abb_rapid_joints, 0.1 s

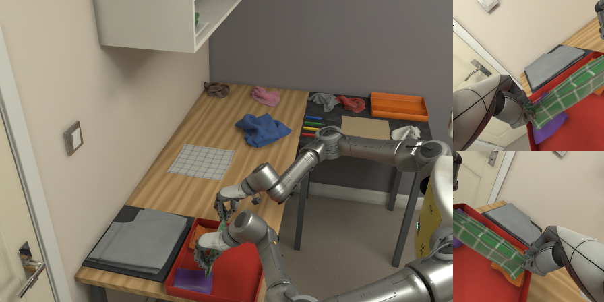R joints 66 44 -72 100 33 -70 78, 753 -116 126, 12 0 -99, 99 1 12, 0, tips 18 47 134, 26 59 137, 5 58 135, -11 51 132. L joints 64 42 -69 100 31 -74 77, 751 109 126, 12 1 -99, -99 -1 -12, 0, tips 18 -45 134, 23 -59 137, 7 -56 135, -11 -49 129. Torso joints 679. Base. Camera 426 1117 1195, 21 -82 -53, -97 -25 0
T_ROB_R: MoveAbsJ [66.4,43.9,-71.9,100.0,33.1,-70.4,78.2], vmax, fine, tool0;
T_ROB_R: g_MoveTo 0.0;
T_ROB_R: Set_thumb [17.9,47.0,134.2];
T_ROB_R: Set_index [26.0,59.3,137.2];
T_ROB_R: Set_middle [5.4,57.5,134.8];
T_ROB_R: Set_ring [-11.3,51.4,131.7];
T_ROB_L: MoveAbsJ [64.4,41.6,-68.6,99.7,31.4,-73.9,76.9], vmax, fine, tool0;
T_ROB_L: g_MoveTo 0.0;
T_ROB_L: Set_thumb [17.6,-44.6,133.6];
T_ROB_L: Set_index [22.5,-59.4,136.7];
T_ROB_L: Set_middle [6.8,-56.5,135.3];
T_ROB_L: Set_ring [-11.2,-49.5,129.3];
Set_torso [678.8];
Set_base [0.0,0.0,0.0];

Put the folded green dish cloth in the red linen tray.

T_ROB_R: MoveAbsJ [64.8,43.2,-72.4,98.7,29.3,-68.6,79.1], vmax, fine, tool0;
T_ROB_R: Set_thumb [21.0,75.2,120.4];
T_ROB_R: Set_index [20.6,35.5,127.0];
T_ROB_R: Set_middle [5.4,49.3,130.6];
T_ROB_L: MoveAbsJ [62.8,41.0,-69.0,98.5,27.8,-71.8,77.8], vmax, fine, tool0;
T_ROB_L: Set_thumb [20.6,-70.8,121.5];
T_ROB_L: Set_index [21.5,-39.3,128.3];
T_ROB_L: Set_middle [5.6,-49.0,130.8];
T_ROB_L: Set_ring [-11.3,-49.3,129.2];
Set_base [0.0,0.1,0.0];
